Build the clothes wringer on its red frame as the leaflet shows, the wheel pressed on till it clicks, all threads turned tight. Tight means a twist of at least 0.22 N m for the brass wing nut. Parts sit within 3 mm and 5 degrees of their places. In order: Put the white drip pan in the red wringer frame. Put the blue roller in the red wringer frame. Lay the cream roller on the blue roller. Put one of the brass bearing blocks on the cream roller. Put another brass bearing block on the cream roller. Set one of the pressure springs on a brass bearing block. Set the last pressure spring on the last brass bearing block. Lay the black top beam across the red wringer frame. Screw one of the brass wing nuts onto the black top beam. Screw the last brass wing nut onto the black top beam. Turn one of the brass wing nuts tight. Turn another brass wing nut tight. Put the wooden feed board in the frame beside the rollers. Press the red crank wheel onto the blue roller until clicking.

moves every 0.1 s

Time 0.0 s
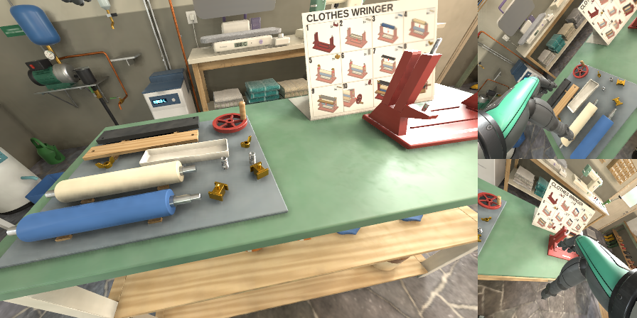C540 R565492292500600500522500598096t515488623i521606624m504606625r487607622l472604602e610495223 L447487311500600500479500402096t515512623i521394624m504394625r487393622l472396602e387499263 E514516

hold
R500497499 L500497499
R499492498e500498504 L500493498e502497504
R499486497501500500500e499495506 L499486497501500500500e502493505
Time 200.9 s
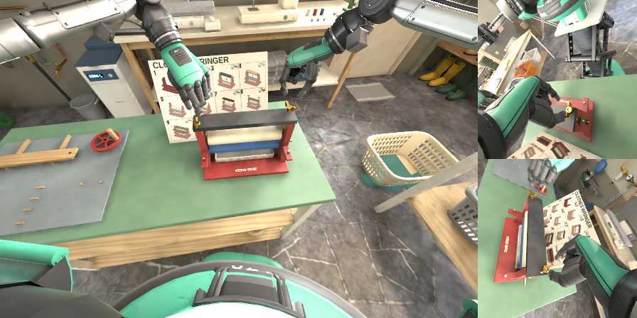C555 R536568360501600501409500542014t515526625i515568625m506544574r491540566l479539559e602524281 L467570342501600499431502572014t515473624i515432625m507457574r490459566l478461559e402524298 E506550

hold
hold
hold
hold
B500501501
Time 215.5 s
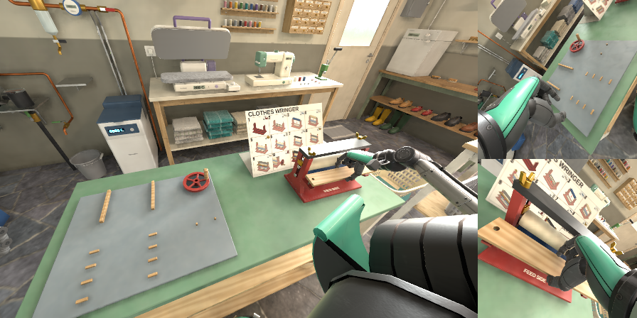C539 R609609373494598517471482594030t515515624i515576625m506545563r490543556l478541551e611562260 L402577277499600499487499401014t515473624i515432625m507457574r490459566l478461559e385531171 E464535

hold
hold
R498501502
R497503504499500499500
R497505504
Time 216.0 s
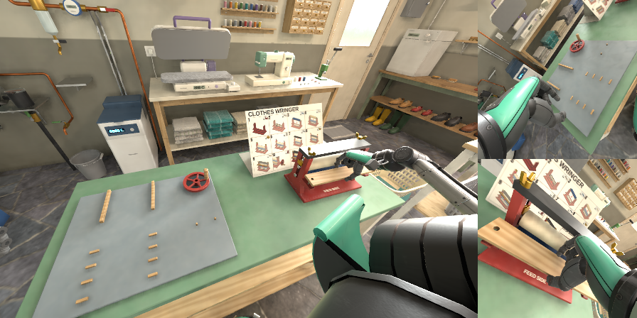C539 R608609374495598517471483594030t515515624i515576625m506545563r490543556l478541551e611562261 L402577277499600499487499401014t515473624i515432625m507457574r490459566l478461559e385531171 E464535

R499506502
R500507501
R500506500
R500504500
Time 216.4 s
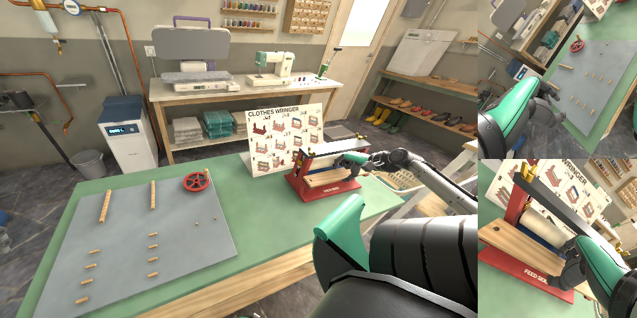C539 R608612375495599516471483594030t515515624i515576625m506545563r490543556l478541551e611562262 L402577277499600499487499401014t515473624i515432625m507457574r490459566l478461559e385531171 E464535

hold
Rt501527494i503473493
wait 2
R500501500499500502500
R500503500499500504500
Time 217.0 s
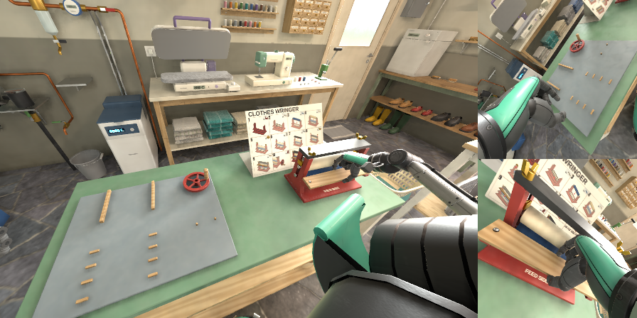C539 R608613375495599516471483594030t515515624i515576625m506545563r490543556l478541551e611562262 L402577277499600499487499401014t515473624i515432625m507457574r490459566l478461559e385531171 E464535

R500503500
R500502499
hold
hold
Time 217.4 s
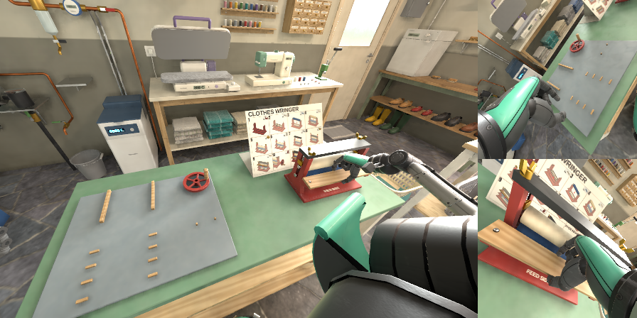C539 R608614375492598515472483594030t514516624i515576625m506545563r490543556l478541551e611563263 L402577277499600499487499401014t515473624i515432625m507457574r490459566l478461559e385531171 E464535

hold
R500501500t501514498i502486498
Rt501500500i500499500
R500501500t500499500i500501500
Rt500499500i500501500
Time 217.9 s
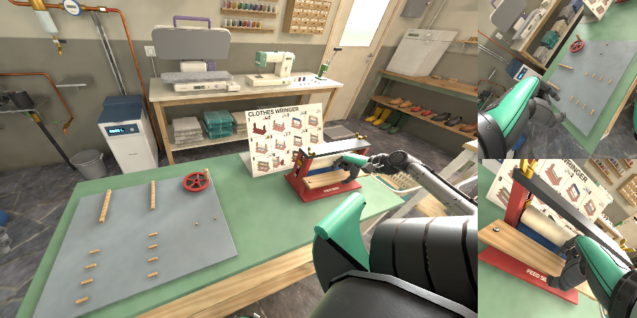C539 R608614375492598515471483594033t514514624i515578626m506545563r490543556l478541551e611563263 L402577277499600499487499401014t515473624i515432625m507457574r490459566l478461559e385531171 E464535

Rt500498500i500502500
R500500500500500501500t500498500i500502500
R500499499503500502500t500496500i500505500m500499504r500500503l500499503
R500498499507500502500t500498500i500506500m500498507r500499504
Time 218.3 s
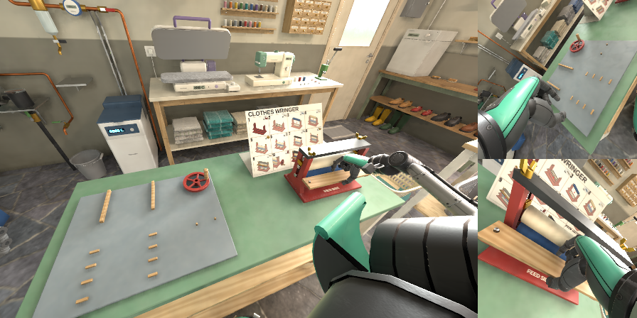C539 R608614374491598517472481594036t514511624i515580626m506545564r490543556l478541551e610564262 L402577277499600499487499401014t515473624i515432625m507457574r490459566l478461559e385531171 E464535

R500496499509500503500i500506500m500498508r500498507l501498506
R500493499509500503500m500500506l501499503e496508489
R501490499506500502500t501500500i500505499m500501504r500500504e500499492
R501490499m500501503r500500502l500500502e503492495
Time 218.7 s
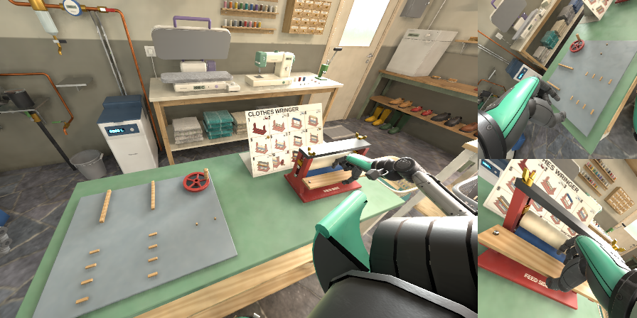C539 R608612374488595528472470591039t515510624i515585625m506543572r490541563l479539556e609567258 L402577277499600499487499401014t515473624i515432625m507457574r490459566l478461559e385531171 E464535

R500493499i500499500r500500502
hold
Ri500498500r500500502l500500502
Ri500498500
hold
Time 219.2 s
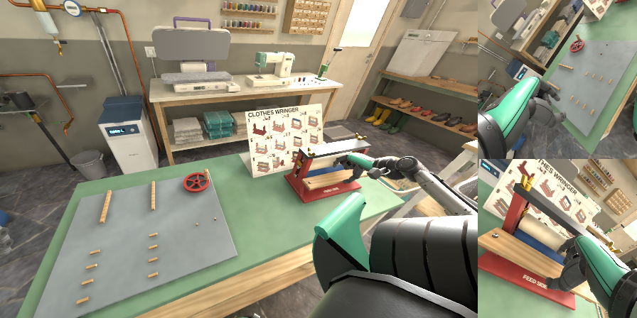C539 R608610374488595528472470591038t515510624i515583625m506544574r490541566l478539559e610565258 L401578277499600499487499401014t515473624i515432625m507457574r490459566l478461559e385531171 E464535

R502496495l501500501e502496495
R505490486e505487486
R506481480e508477480
R505472479e508472478
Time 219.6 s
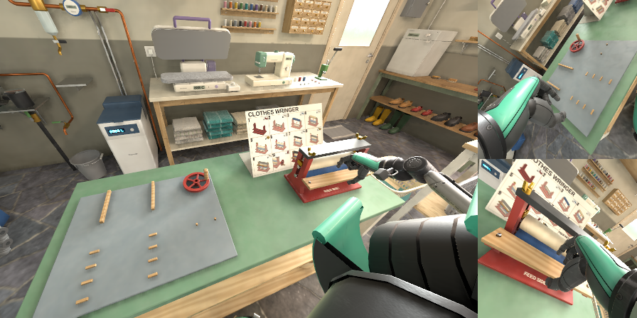C539 R609606370488595528472470591038t515510624i515583625m506544574r490541566l479539560e611560253 L402577277499600499487499401014t515473624i515432625m507457574r490459566l478461559e385531171 E464535

R500465480499500499500t500504500i500495500e506474480
R494459481499500498500e504474479
R484458484499500498500t500504500i500495500e503475482
R474461488499500498500t500504500i500495500e502477486
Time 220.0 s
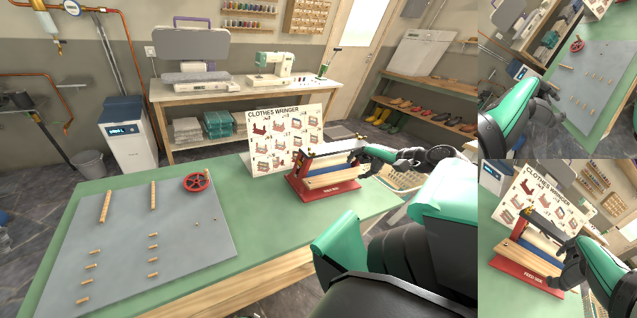C539 R607591362490596527472471592032t515514624i515578625m506544574r490541566l479539560e613550245 L402577277499600499487499401014t515473624i515432625m507457574r490459566l478461559e385531171 E464535

R463467493498499497500t500504500
R452474498498499497500t500504500
R444483503498500497500t500502500i500498500
R439490508499500497500t501510498i501489498m500500498r500500498l500500498e506480521
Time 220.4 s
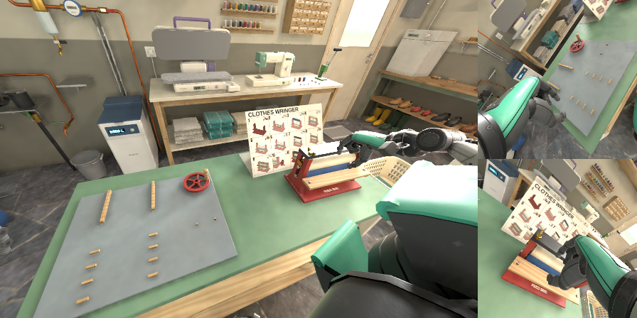C539 R589580361495597525470474592026t515518624i515574625m506544574r490541566l479539560e615539245 L401578277499600499487499401014t515473624i515432625m507457574r490459566l478461559e385531171 E464535

R437496512499500496500t500502500i500498500m500499500r500499500l500499500e506489533
R437500514499500496500t499500500i499502500m500500501l500499500e504497544
R438504515498500496500t499496501i499506501l500500501e502500551
R438507515498500496500e499501556
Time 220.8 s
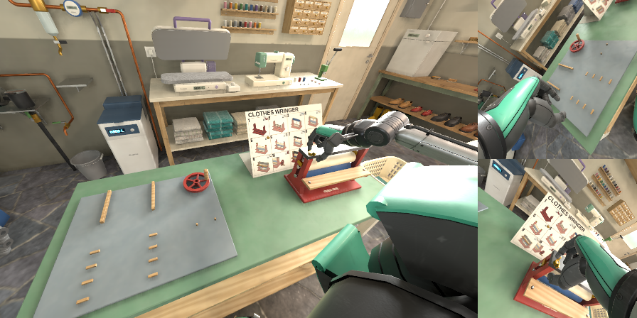C539 R564580367500597523469478592023t515520624i515573625m506543574r490540566l479538559e617536261 L402578277499600499487499401014t515473624i515432625m507457574r490459566l478461559e385531171 E464535

R438509515498500495500e492501564
R439510515499500495500
R439513514499500495500
R439515513499500495500
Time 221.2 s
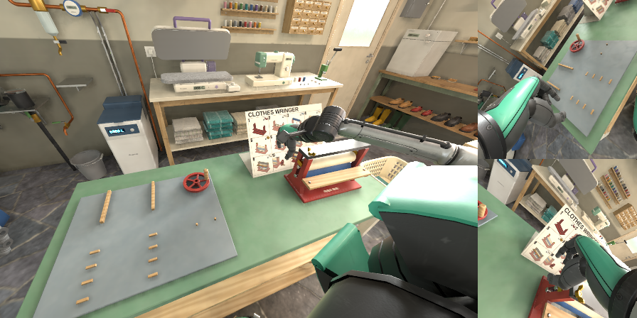C539 R540584373506598521467482593024t515519625i515574625m506544575r490540566l479539560e612536287 L402578277499600499487499401014t515473624i515432625m507457574r490459566l478461559e385531171 E464535

R439517511498500494500
R440518509498500494500
R440519506498500493500
R440521503499500493500
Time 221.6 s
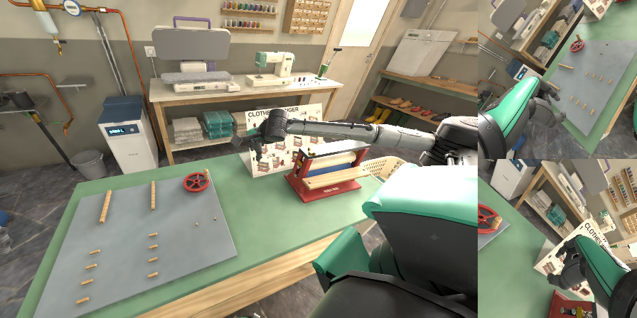C539 R516592377515597518466488593025t515519625i515574625m506544575r490540566l479539560e595535312 L402578277499600499487499401014t515473624i515432625m507457574r490459566l478461559e385531171 E464535

R440522500499500494500
R440523499499499494500e439502538
R441523498498499494500
R441524498499500495500
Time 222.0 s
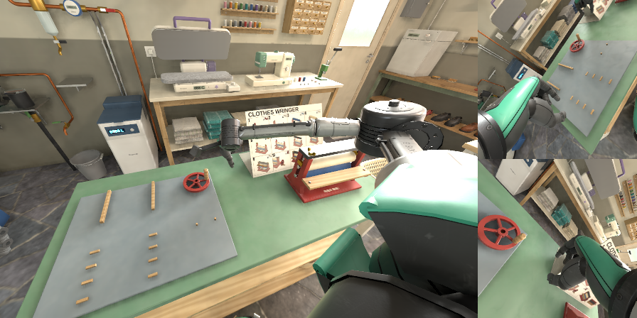C539 R492601377523596515465494594025t515519625i515574625m506544575r490540566l479539560e571536328 L402578277499600499487499401014t515473624i515432625m507457574r490459566l478461559e385531171 E464535

R442526498499500495500
R442527500499500496500
R446527502499499496500
R454528503e446513499
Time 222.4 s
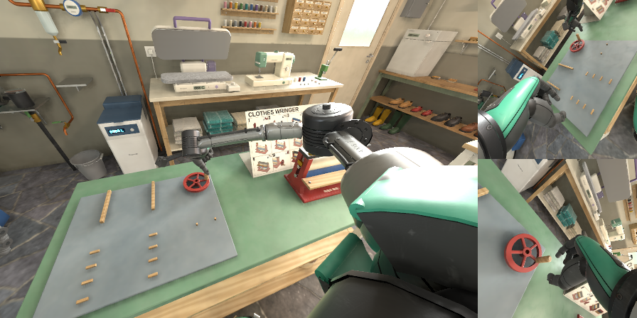C539 R470612377530595512465499594025t515519625i515574625m506544575r490540566l479539560e545542333 L402578277499600499487499401014t515473624i515432625m507457574r490459566l478461559e385531171 E464535

R466525503500500499500
R479520503500500499500
R490514502
R497507501
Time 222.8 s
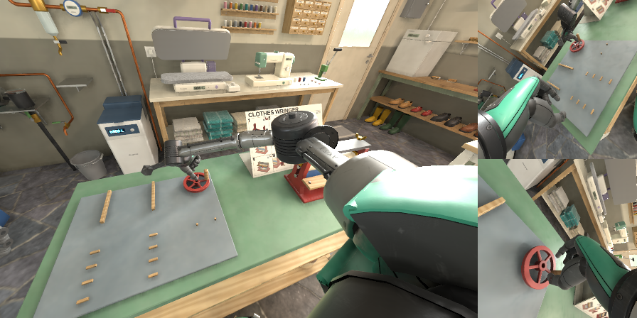C539 R459621378532594512465500594025t515519625i515574625m506544575r490540566l479539560e532546332 L402578277499600499487499401014t515473624i515432625m507457574r490459566l478461559e385531171 E464535

hold
hold
R500507501501499501500
R500514501
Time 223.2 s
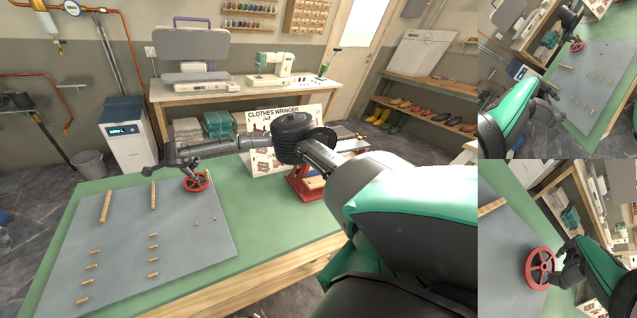C539 R459622378531594513465499594025t515519625i515574625m506544575r490540566l479539560e532547332 L401578277499600499487499401014t515473624i515432625m507457574r490459566l478461559e385531171 E464535

R500519500500499500500
R500519500
R500518500
R501515500t500505500i500497500
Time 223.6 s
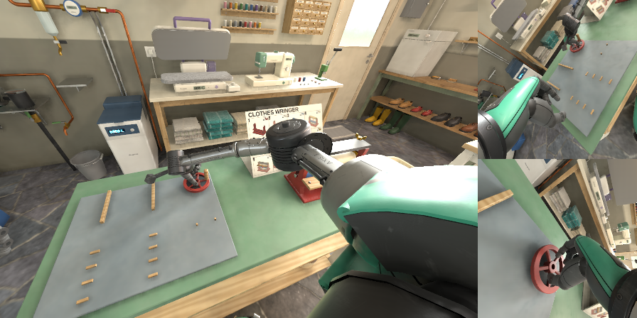C539 R459630378531594513464499593025t515519625i515574625m506544575r490540566l479539560e530551331 L402578277499600499487499401014t515473624i515432625m507457574r490459566l478461559e385531171 E464535

R500508500t500507500i500495500
R500504500i500495500
R500501500t500505500i500495500
Rt500505500i500495500
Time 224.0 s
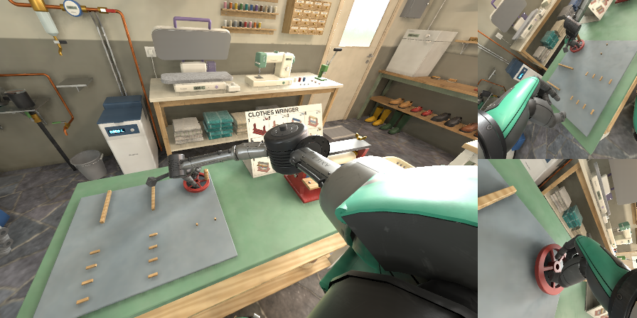C539 R459632378531594513464499593016t516525625i515569625m506544575r490540566l479539560e529552330 L401578277499600499487499401014t515473624i515432625m507457574r490459566l478461559e385531171 E464535

Rt499505500i500495500
Rt499501500i500495500
Ri500495500
Rt500503499i500498499
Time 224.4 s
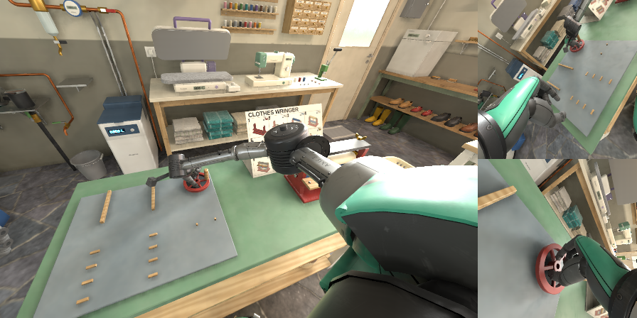C539 R459632378531594513464499593012t515527625i515564626m506544575r490540566l479539560e530552330 L401578277499600499487499401014t515473624i515432625m507457574r490459566l478461559e385531171 E464535

Rt501519495i502485495m500500498r500501498l500500499
Rt502528490i504478491m500500497r500500497l501500497
Rt502526491
Ri503478491m500500497r500500497l501501497
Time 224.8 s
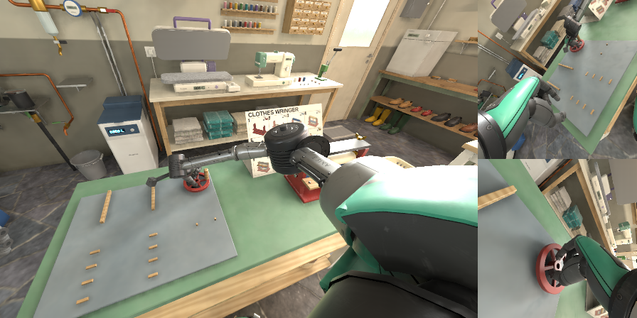C539 R459632378531594513464499593008t516530624i517563625m506544572r491540564l479539557e530552330 L401578277499600499487499401014t515473624i515432625m507457574r490459566l478461559e385531171 E464535

Rm500500497r500500497l501500497
R500493500t502525491i503476491m500500497
R500481500t502524492i504478492m500500497r500500497l500500498e504488504
R501468499t502526490i504476490m500500497l500500498e509482506
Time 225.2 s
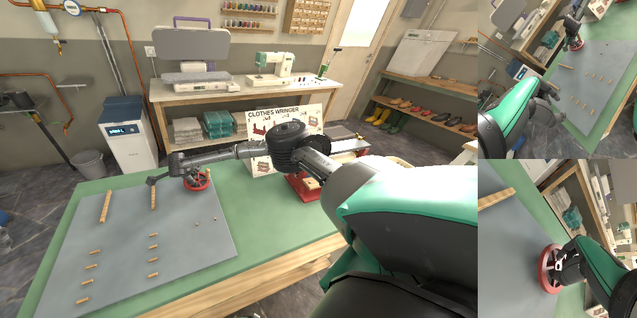C539 R459630378531594513464499593008t516530624i515563625m506544569r491540561l480539554e530550331 L402578277500600499487499401014t515473624i515432625m507457574r490459566l478461559e385531171 E464535

R504460495t503531487i506471487m500500497r499500497l500500498e513480506
R506453491t504535484i507467484m500500497r499501498l500501498e517478506
R508446489t504539480i508463480m500500497e519475505
R509442487t505543477i509460476m500500497r500501499e521475504
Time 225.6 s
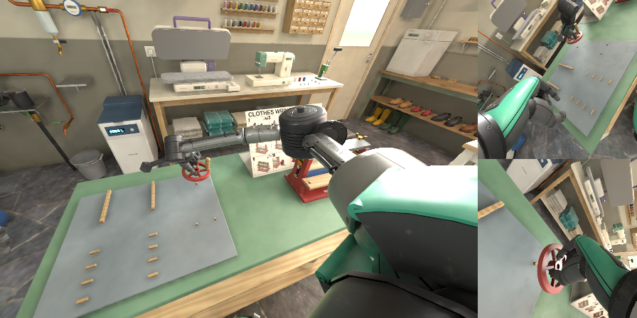C539 R461612375530594513464498593007t516531624i515563625m506544565r490540558l479540552e537542333 L402578277500600499487499401014t515473624i515432625m507457574r490459566l478461559e385531171 E464535

R509440487t506546473i510456472m500501498r500501499l500501499e518475503
R509443487i510456471r500501499e515477502
R509445488e515478500
R507453490500500500500t505543475r500501499e512481499
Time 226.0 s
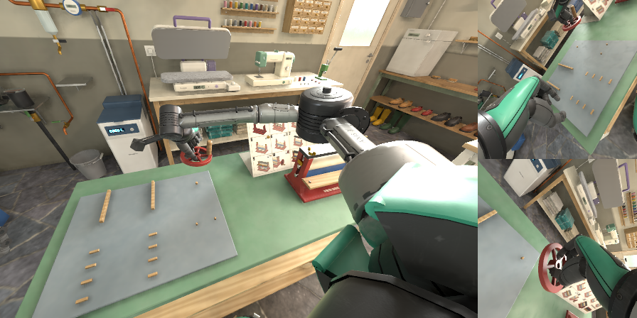C539 R465589370530594513464498593006t516534623i515565625m506545563r490541557l478541551e544532334 L402577277500600499487499401014t515473624i515432625m507457574r490459566l478461559e385531171 E464535

R505464492
R504480495
R501490497
R500496500
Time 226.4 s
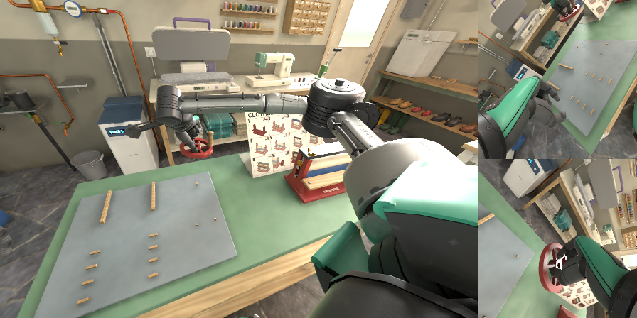C539 R466580368530594514464498593006t516534623i515565625m506545563r490542556l478541551e546529334 L401578278500600499487499401014t515473624i515432625m507457574r490459566l478461559e385531171 E464535

Rt505541476i510453470r499501499
hold
hold
hold
R500499499
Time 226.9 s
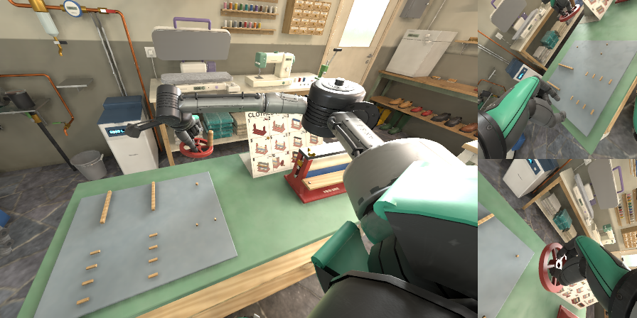C539 R466580368530594513464498593006t516534623i515565625m506545563r489543556l478541551e546529334 L401578278499600499487499401014t515473624i515432625m507457574r490459566l478461559e385531171 E464535

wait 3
B500499500
B498495500
B497488500
B495480500
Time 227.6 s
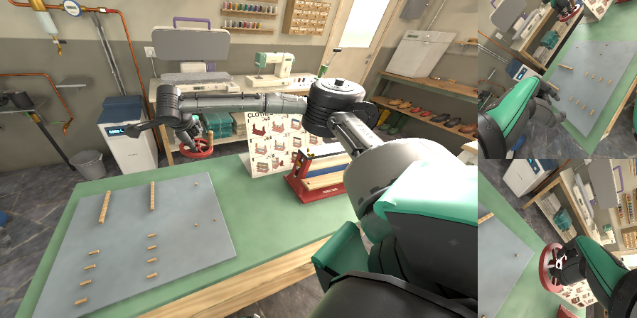C539 R466580368531594513464498593006t516534623i516565625m506545563r489543556l478541551e547529334 L402578278500600499487499401014t515473624i515432625m507457574r490459566l478461559e386531171 E464535

R503498500500500500500 B493474500
R503499501 L503499501500500500500 B491468500
B490462500
B488457500
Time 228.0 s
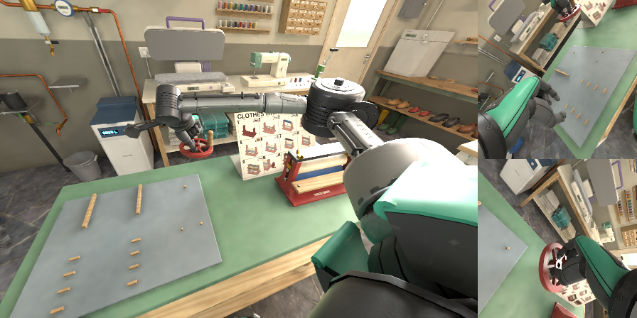C539 R466580368531594513464499593006t516534623i516565625m506545563r489543556l478541551e546529334 L401578277500600499487499401014t515473624i515432625m507457574r490459566l478461559e385531171 E464535

B486453501
B486449501
B485445500
B484443500
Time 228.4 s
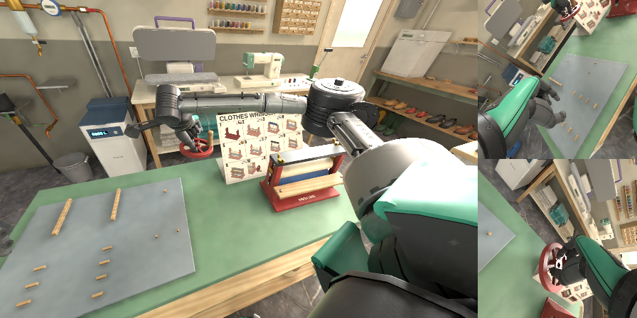C539 R466580368531594513464498593006t516534623i516565625m506545563r489543556l478541551e546529334 L401578277500600499487499401014t515473624i515432625m507457574r490459566l478461559e385531171 E464535

B484442500
B484441500
B484441500
B484443500
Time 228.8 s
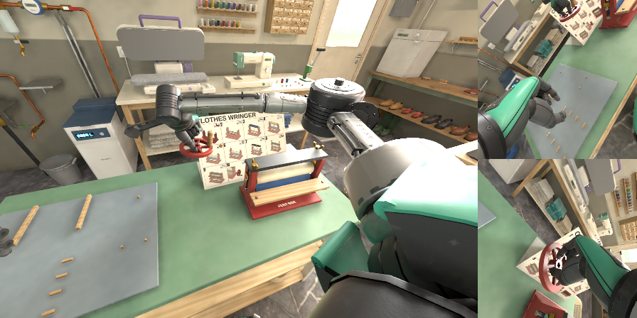C539 R466580368530594513464499593006t516534623i516565625m506545563r489543556l478541551e546529334 L401578277500600499487499401014t515473624i515432625m507457574r490459566l478461559e385531171 E464535

B485445500
B485447500
B487450501
B488455500
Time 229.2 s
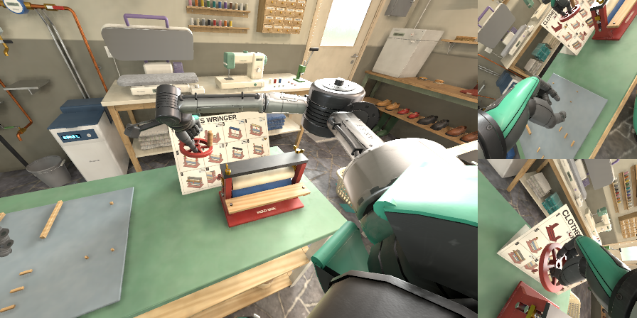C539 R466580368530594513464499593006t516534623i516565625m506545563r489543556l478541551e546529334 L401578277500600499487499401014t515473624i515432625m507457574r490459566l478461559e384531171 E464535

B489460500
B490466500
B492471500
B494478500
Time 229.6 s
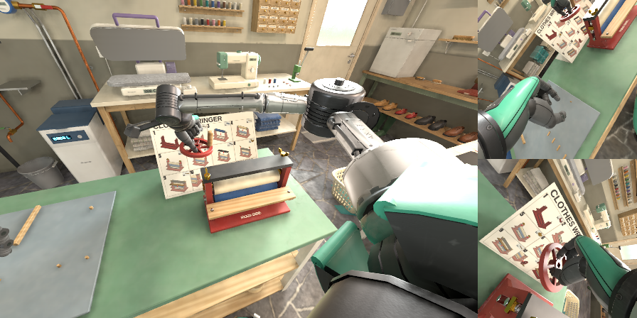C539 R466580368530594513464499593006t516534623i516565625m506545563r489543556l478541551e545529333 L401578277500600499487499401014t515473624i515432625m507457574r490459566l478461559e384531171 E464535

B496484500
B498492500
L498500499
hold
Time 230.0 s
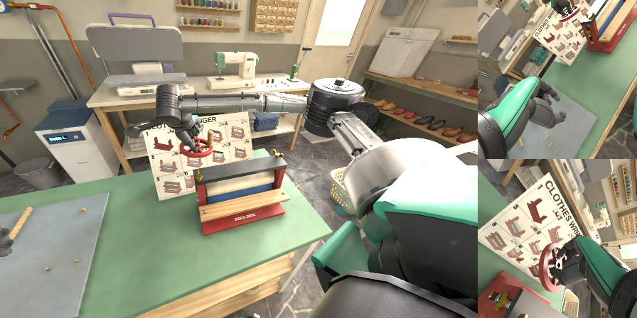C539 R466580368530594513464499593006t516534623i516565625m506545563r489543556l478541551e545529333 L401578277500600499487499401014t515473624i515432625m507457574r490459566l478461559e384531170 E464535

hold
hold
hold
R512493502
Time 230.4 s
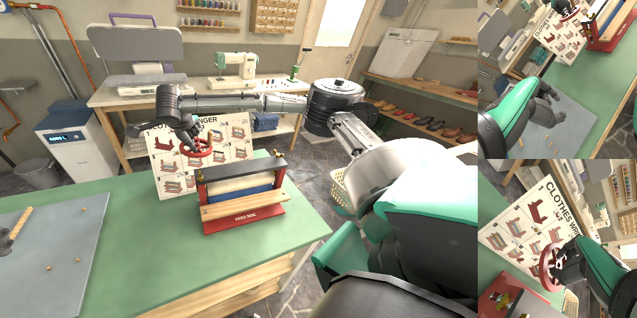C539 R466580368530594513464499593006t516534623i516565625m506545563r489543556l478541551e546529334 L401578277500600499487499401014t515473624i515432625m507457574r490459566l478461559e385531171 E464535

R524488504
R540485509t504540477i510452470
R552488514
R558491521
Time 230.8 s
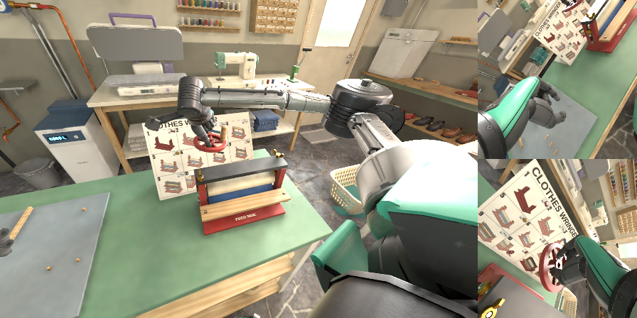C539 R480576371530594514464498593006t515534623i516565625m506545563r489543556l478541551e560529332 L401578277500600499487499401014t515473624i515432625m507457574r490459566l478461559e385531171 E464535

R557493524e551500484
R551495523499500500500
R546495520499500502500
R547496517496501509500
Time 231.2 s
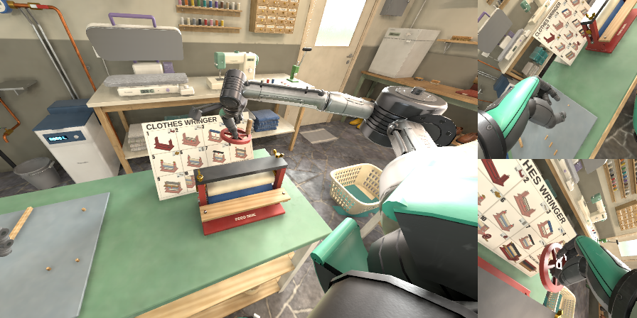C539 R501574380529595513463499593006t515534623i516565625m506545563r489543556l478541551e578530325 L401578277500600499487499401014t515473624i515432625m507457574r490459566l478461559e385531171 E464535

R553497515494502517500
R561500511491502524500
R566503507490501528500
R568508502489502531500
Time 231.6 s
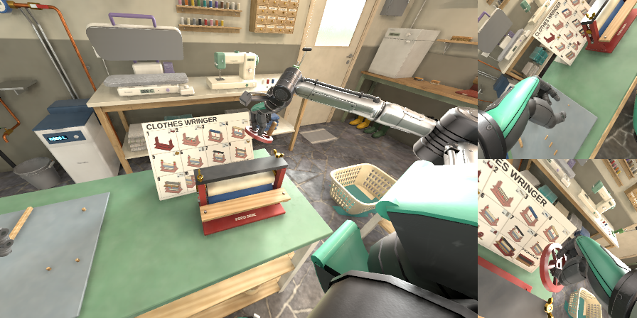C539 R523574385501600502465498594006t514534623i516565625m506545563r489543556l478541551e599533308 L401578277500600499487499401014t515473624i515432625m507457574r490459566l478461559e385531171 E464535

R566514497488502533500e539511444
R563523492488503534500e529515449
R558531490489503534500e520519457 Le501503500
R551541487490503533500t508540477i510452469e511522467
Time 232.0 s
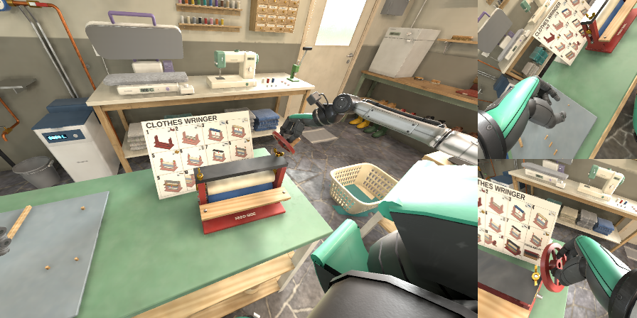C539 R547582381456589488469498595006t513535623i516565625m506545563r489543556l478541551e612538288 L402577277500600499487499401014t515473624i515432625m507457574r490459566l478461559e385531171 E464535

R542549485490502532500e504529479
R531556484490502530500
R520556485492502527500
R509542489495502519500t510540478
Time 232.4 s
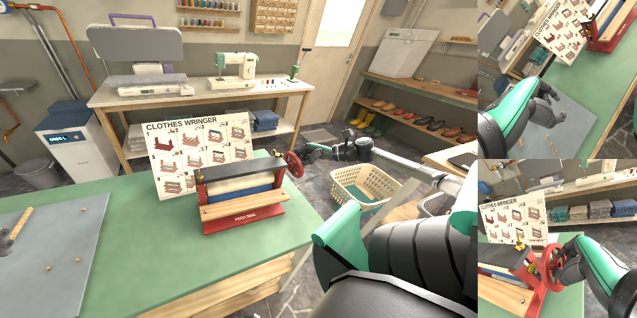C539 R559603375424561480473498596006t512535623i516565625m506545563r489543556l478541551e611551283 L401578278500600499487499401014t515473624i515432625m507457574r490459566l478461559e384531171 E464535

R502526494497501511500e493523500
R499515497498500506500e493519501
R501511497500500505500e490530494
R502511497500500505500e476557486
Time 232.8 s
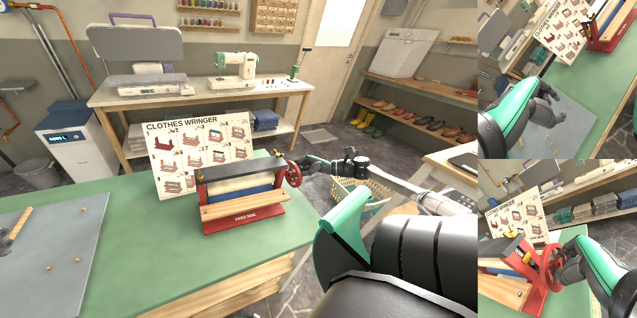C539 R560612373416550479474497596006t514534623i516565625m506545563r489543556l478541551e608561282 L401578277500600499487499401014t515473624i515432625m507457574r490459566l478461559e385531171 E464535

R498517497498501505500e468563488
R493520498497501504500e474541496
R493514499499500502500
hold
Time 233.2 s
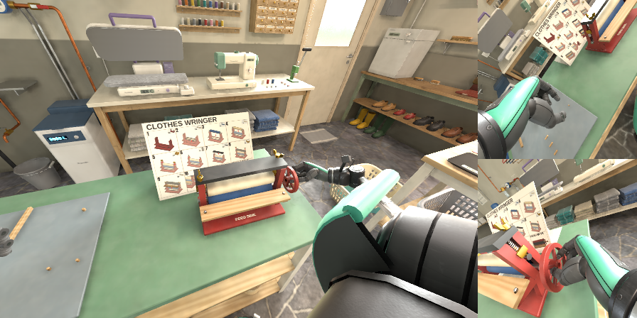C539 R558619372413545478475498597006t515534623i516565625m506545563r489543556l478541551e598579279 L401578277500600499487499401014t515473624i515432625m507457574r490459566l478461559e385531171 E464535

hold
hold
hold
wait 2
R501499500
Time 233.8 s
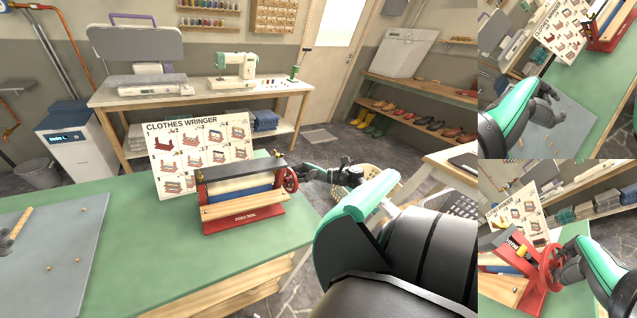C539 R558619372413545478475498597006t515534623i516565625m506545563r489543556l478541551e598579279 L401578277500600499487499401014t515473624i515432625m507457574r490459566l478461559e385531171 E464535

hold
hold
hold
R495499497499500501500
R491500495498500501500
